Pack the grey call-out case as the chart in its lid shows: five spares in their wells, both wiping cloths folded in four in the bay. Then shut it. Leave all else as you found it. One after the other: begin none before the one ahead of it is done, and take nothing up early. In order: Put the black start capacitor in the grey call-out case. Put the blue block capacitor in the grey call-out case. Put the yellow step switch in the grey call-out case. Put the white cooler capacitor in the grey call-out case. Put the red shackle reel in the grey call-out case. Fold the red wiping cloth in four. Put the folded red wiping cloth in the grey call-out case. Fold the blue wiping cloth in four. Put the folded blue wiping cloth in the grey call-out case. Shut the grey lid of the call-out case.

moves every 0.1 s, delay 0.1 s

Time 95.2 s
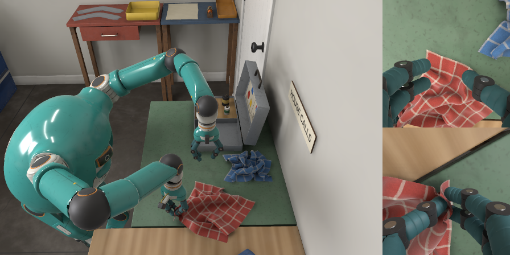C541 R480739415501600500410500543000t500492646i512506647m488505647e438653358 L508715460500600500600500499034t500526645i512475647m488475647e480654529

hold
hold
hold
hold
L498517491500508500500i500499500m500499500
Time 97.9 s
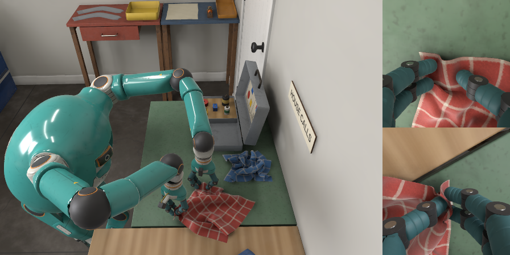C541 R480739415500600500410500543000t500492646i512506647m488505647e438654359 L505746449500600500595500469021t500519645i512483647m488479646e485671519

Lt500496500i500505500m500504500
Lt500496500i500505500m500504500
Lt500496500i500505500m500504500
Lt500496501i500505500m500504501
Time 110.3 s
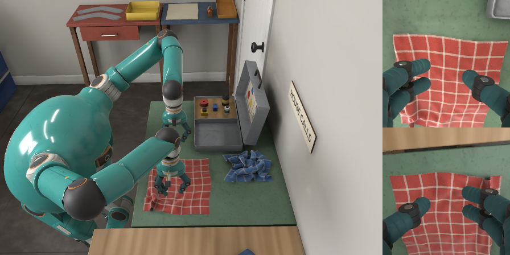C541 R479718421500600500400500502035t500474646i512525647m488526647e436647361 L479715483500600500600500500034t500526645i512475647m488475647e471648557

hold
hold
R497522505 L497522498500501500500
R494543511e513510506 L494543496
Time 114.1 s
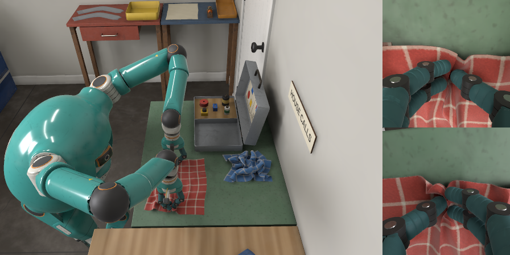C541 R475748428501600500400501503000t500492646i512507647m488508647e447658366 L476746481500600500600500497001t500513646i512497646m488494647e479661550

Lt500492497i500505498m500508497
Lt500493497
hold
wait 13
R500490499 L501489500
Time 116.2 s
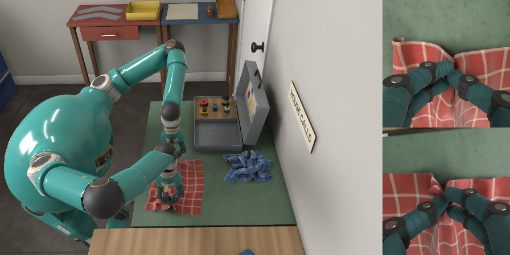C541 R474738427500600500400500503000t500493646i512506647m488508647e444654365 L475736481500600500600500497000t500510645i512500645m488497646e477656552

R484466488500499501500 L484466489500499500500e492479492
R481466487 L481465488
R481466487500499500500e474487485 L480465488501499500500
R485469488500499501500 L484469489501499501500
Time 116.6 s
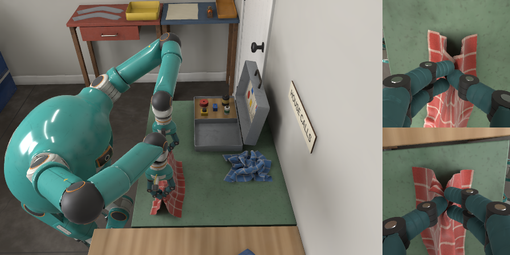C541 R467723422500600500400500502000t500493646i512506647m488508647e434648359 L468720476500600500600500498000t500510645i512500645m488497646e474648550

R493477490500499502500 L491476490500499502500
R510492494500499503500 L509491494500499503500
R526505498500500504500 L526506498500500504500
R533512501500500505500 L533513500500500504500
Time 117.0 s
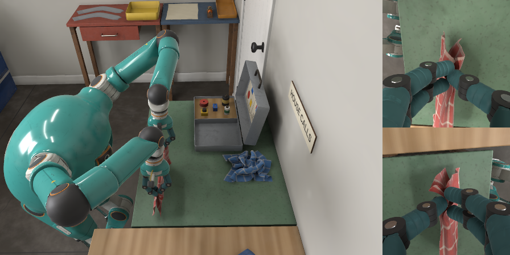C541 R467715419498600500400498501000t500493646i512506647m488508647e428646356 L468713473497600501600503499000t500510645i512500645m488497646e472644547

R534513501500500504500 L534514501500500504500
R532513500500500504500e521506517 L532514501500500504500
R531515500500500505500 L531515500500500505500e508514497
R530519501500500507500 L530520500500500507500e509515493
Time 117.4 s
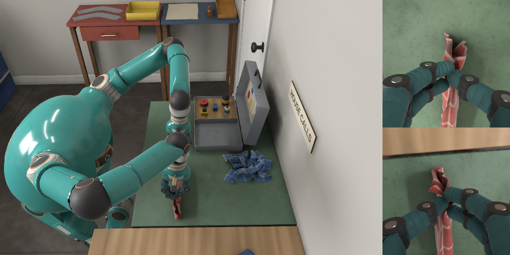C541 R482721419490600500400490501000t500493646i512506647m488508647e438649362 L482719473490600501600510499000t500510645i512500644m488497646e476651546

R529524500500500509500 L529525500500500509500
R527526500500500510500 L527527501500500510500
R526526500500500510500 L526527501500500510500
R526526501500500510500 L525528500500500510500
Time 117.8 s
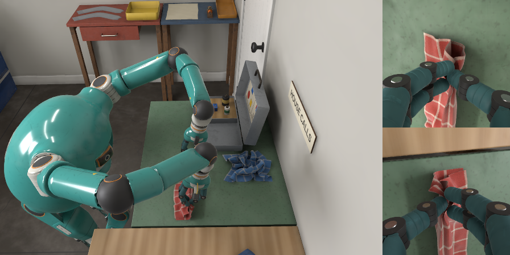C541 R494732419476597500403476501000t500493646i512506647m488508647e450657371 L494729473476597501597524499000t500510644i512500644m488497646e481660542

R526527501499500510500 L525528500500500510500
R526527501500500510500 L526528500500500510500
R525525500500500509500 L524526500500500509500
R515515500500500505500 L515516500500500505500
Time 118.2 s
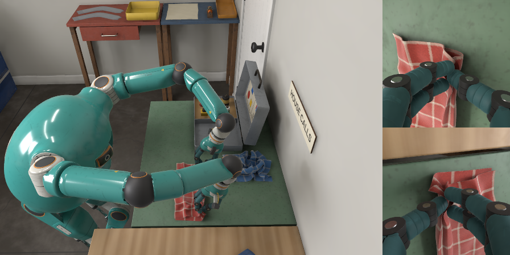C541 R505743419460592500408460500000t500493646i512506647m488508647e461670385 L505741473460592501592540499000t500510644i512500644m488496646e486672534

R505505500
hold
hold
hold
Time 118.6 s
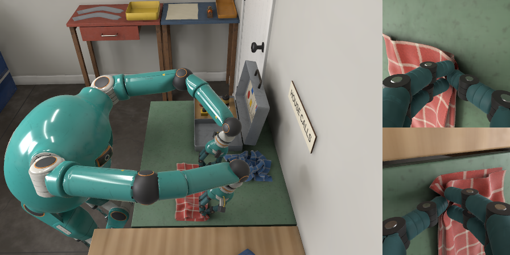C541 R507746418458591500409458500000t500493646i512506647m488508647e464676391 L507744473458591501591542499000t500510644i512500644m488496646e487677530

R500500500
Rt500506497i500496498m500497498 Lt500497498i500498500m500502498
R500499500t500494499i500507500m500507500 Lt500507500i500487502m500491500
Rt500482500i500518500m500517500 Lt500517501i500475502m500480501
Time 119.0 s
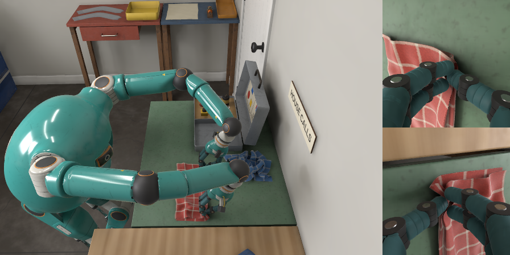C541 R507746418458591500409458501000t500492645i512507647m488509646e464676391 L507744473458591501591542499000t500510644i512497645m488495645e487677530

Rt500479500i500520500m500519500 Lt500519502i500479502m500479501
Ri500516500 Li500482501m500483501
Rt500492500
Rm500503500 Lt500506501i500495500
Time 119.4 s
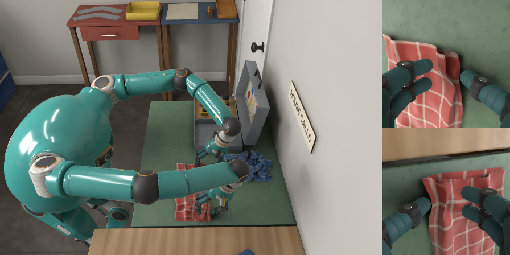C541 R507746418458591500409458501036t500473645i512526647m488526646e464676391 L507743473458591501591542499032t500525645i512475647m488475647e487676530

Lt500506501
Lt500507501
Lt500507501
R500500500 Lt500508501
L501501501
Lt500508501
R500499500 L501501500
R503494500 L503496500t500507501
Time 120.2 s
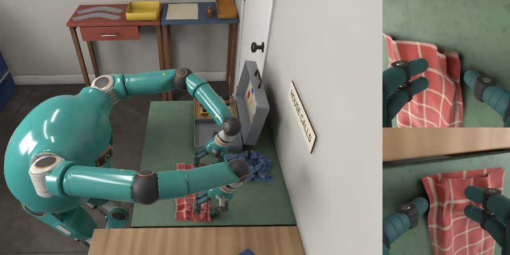C541 R507746418458591500409458501040t500471646i512528647m488528646e464676391 L507743473458591501591542499039t500529645i512472647m488473647e487676530

R506487500 L507489500
R507482499500500499500 L507483498499502500500t500501501
R506478495500500497500 L505480494498507499500t500496500
R503473485500500493500 L501479488496517496500t500495500
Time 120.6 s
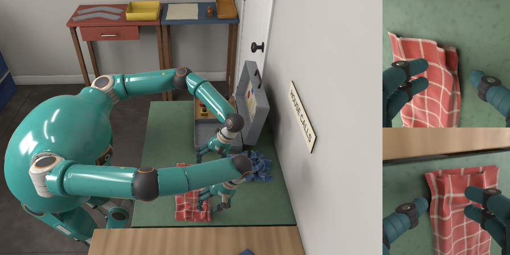C541 R509740418459591500409459501040t500471646i512528647m488528646e464674393 L510738472458591501591542496044t500534646i512472647m488473647e486675528

R498469475500500487500 L496479481494529493500
R494467469500501483500 L492479477492536492500
R492465468500501482500 L490480476492539492500
R493465468500500482500e463470458 L490480477492539492500e495483489
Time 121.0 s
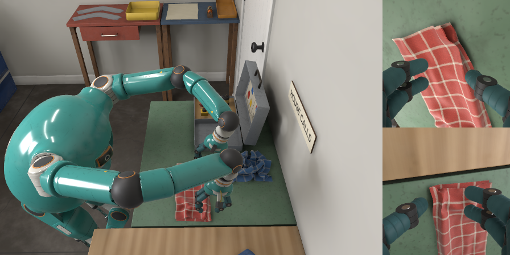C541 R509726407479598500402479501040t500471646i512528647m488528646e456662378 L508729464470595508583530453040t500530646i512472647m488473647e485670523

R493466468500500483500 L490480477491538491500
R494475476500500487500 L490480476491538491500
R498489489 L491480477491539492500
L491480477491539492500
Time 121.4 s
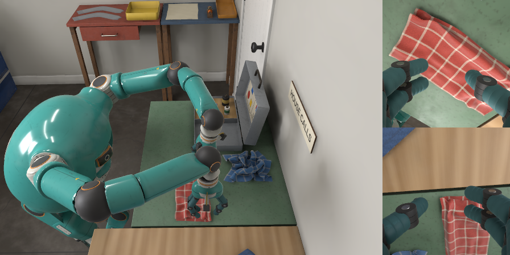C541 R506714396501600500400501501040t500471646i512528647m488528646e440652362 L504720454488599508545513412040t500530646i512472647m488473647e483663519

R501501501 L491481478491538492500
L493485483494528494500
L497493492497513497500
hold
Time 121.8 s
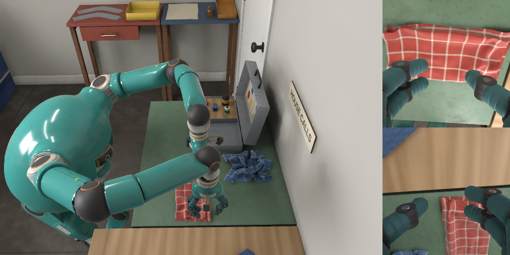C541 R507714396500600500400500501040t500471646i512528647m488528646e440652362 L500713445500600500499500400040t500530646i512472647m488473647e482660518

hold
hold
hold
L495523501
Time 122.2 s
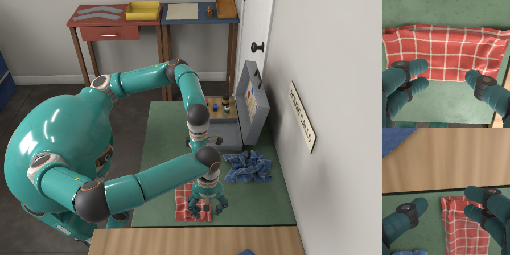C541 R507714396500600500400500501040t500471646i512528647m488528646e440652362 L501713446500600500499500400040t500530646i512472647m488473647e482660518

L489545502
L487554503e507522505
L488551502e505519504
L490545501
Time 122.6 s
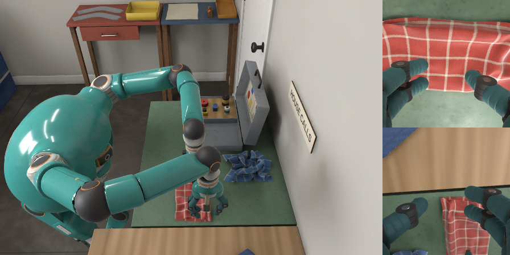C541 R507714396500600500400500501040t500471646i512528647m488528646e440652362 L496734446500600500499500400040t500530646i512472647m488472647e485668520

L494536501
L498524500
L499517500
L500508500
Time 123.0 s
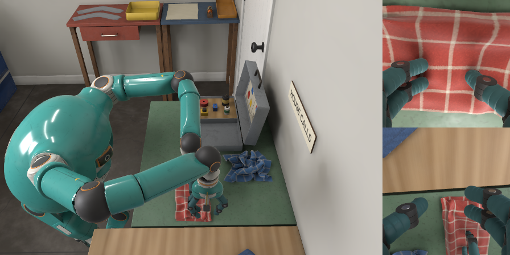C541 R507714396500600500400500501040t500471646i512528647m488528646e440652362 L495746447500600500500500400040t500530646i512472647m488472647e486674520

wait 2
L500503500t500495500i500504500m500504500
L500502500t500494500i500505500m500505500
Lm500505500
Lt500494500i500505500m500505500
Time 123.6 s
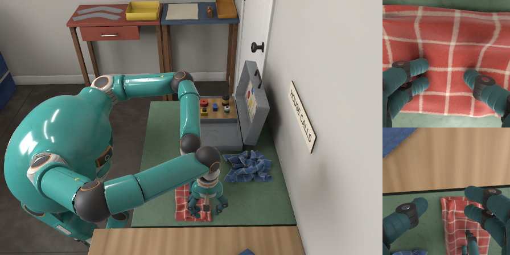C541 R507714396500600500400500501040t500471646i512528647m488528646e440652362 L494746447500600500500500400036t500527646i512474647m488474647e486674520

Lt500494500i500505500m500505500
Lt500494500i500505500m500505500
Lt500494499i500505500m500505500
Lt500494499i500505500m500505500
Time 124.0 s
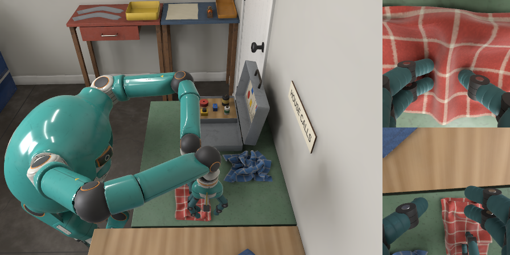C541 R507714396500600500400500501040t500471646i512528647m488528646e440652362 L494746446500600500499500400025t500521646i512479647m488479647e486674520

Lt500494500i500505500m500505500
Lt500495500i500505500m500505500
Lt500495500i500505500m500505500
Lt500494500i500505500m500505500
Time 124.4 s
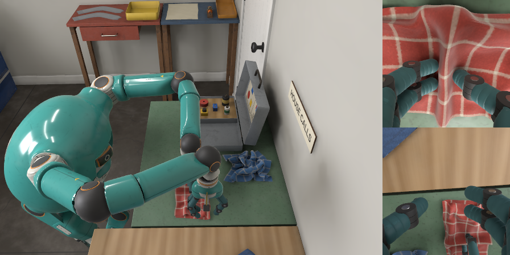C541 R507714396500600500400500501040t500471646i512528647m488528646e440652362 L494746446500600500500500400013t500515646i512485647m488485647e486674520

Li500505500m500505500
Lt500494500i500505500m500505500
Lt500496500i500506500m500506500
Lt500499499i500506499m500506499
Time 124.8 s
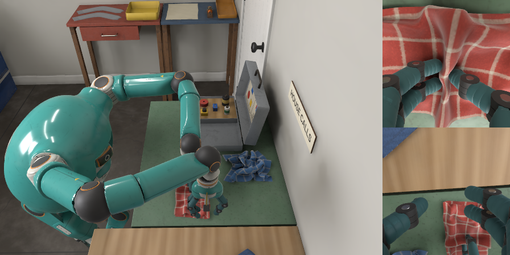C541 R507714396500600500400500501040t500471646i512528647m488528646e440652362 L494746446500600500499500400005t500510646i512488647m488489647e486674520

Li500507499m500507499
Li500507499m500507499
Li500507499m500502499
Li500507499
Li500503499m500503499
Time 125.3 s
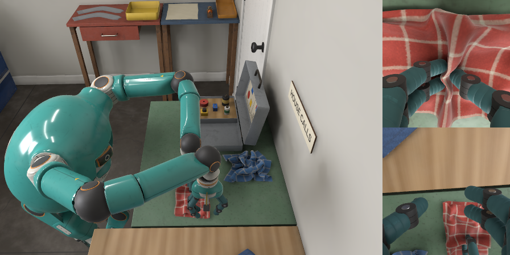C541 R507714396500600500400500501040t500471646i512528647m488528646e440652362 L494745447500600500500500400003t500513646i512493648m488492647e486674520

Lt500494498i500505498m500506498
Lt500491496i500507496m500509497
Lt500490496
Li500506497
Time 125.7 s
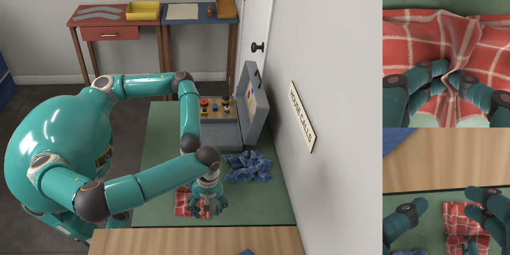C541 R507714396500600500400500501040t500471646i512528647m488528646e440652362 L494746446500600500499500400000t500510645i512495646m488494647e486674520

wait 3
Rt500502499i500498499m500499500 L500487500
Rt500507498i500495499m500496499 L500473500
Rt500503500i500498500m500499500 L500465501500497500500
Rt500507499i500495499m500495499 L498466504501493500500
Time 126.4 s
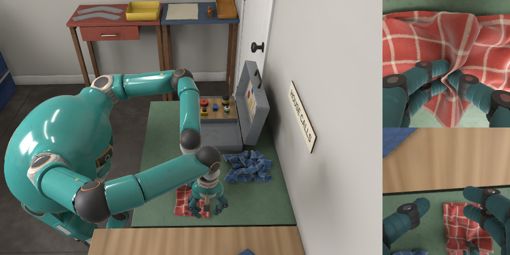C541 R507714396500600500400500501034t500475644i512525646m488526646e440652362 L494738447500600500500500400000t500510645i512495646m488494646e486672520

Rt500497501i500501501m500501501 L496466507500488501500
Rt500497501m500501501 L495466508500484501500
L494466509500482500500e493476509
Ri500501500 L494466510501481500500
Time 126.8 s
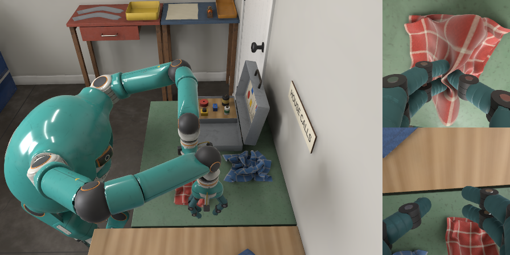C541 R507714396500600500400500501034t500474645i512525647m488526647e440652362 L492723450500600500520500402000t500510645i512495646m488494646e484664523

L494468511501481500500
L493472515500481500500
L493480527500478500500
L492487540500474501500
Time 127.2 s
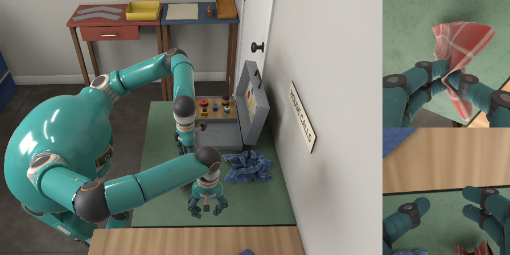C541 R507714396500600500400500501035t500473646i512526647m488526647e440652362 L489709458501600500552499414000t500510645i512495646m488494646e480653532

L491493548500472501500
L491497551501472500500
L491500553501472501500e481495549
L491500553501473501500
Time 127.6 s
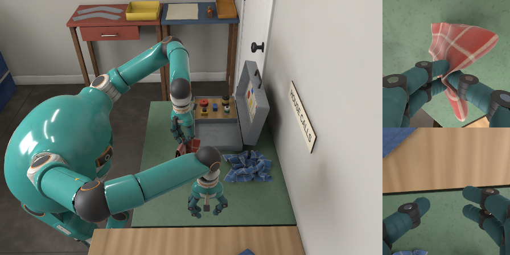C541 R507714396500600500400500501035t500473646i512526647m488526647e440652362 L486708480500600500582500443000t500510645i512495646m488495646e473650554

L491500553501473500500
L491500553500472500500
L493500553500472501500
L496501551501473501500
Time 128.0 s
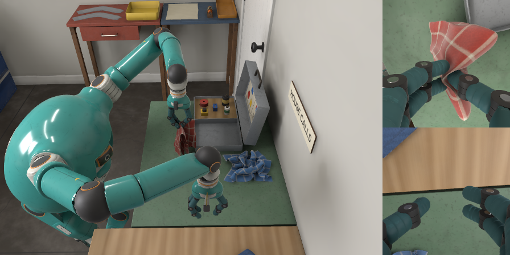C541 R507714396500600500400500501035t500473646i512526647m488526647e440652362 L482708503500600499598500482000t500510645i512495646m488495646e461653575

L506503544501482500500
R500500503 L518505535501492500500
R502502517 L527508527e492505509
R504504533 L531509521
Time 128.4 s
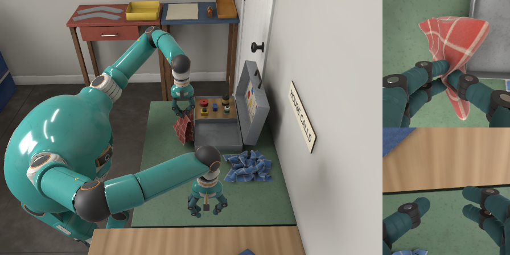C541 R507714399500600500400500501035t500473646i512526647m488526647e441652363 L489710519500600500600500500000t500510645i512495646m488495646e454657585

R505505540 L535510513
R505505541 L536513506
R505505540 L537513502
R505505540e515498527 L537513501
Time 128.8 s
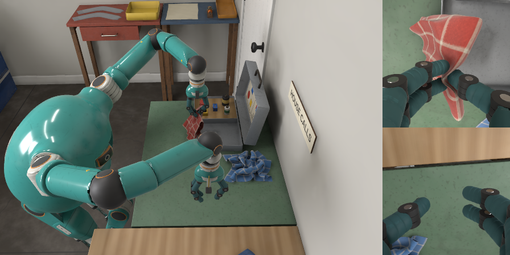C541 R509716417500600500400500501035t500473646i512526647m488526647e449652373 L504715523499600500600501499000t500510645i512495646m488495646e459659582

R504505541 L537514500
R504505541 L535516500
R505505541 L530519500
R505505541 L525523501e513507488
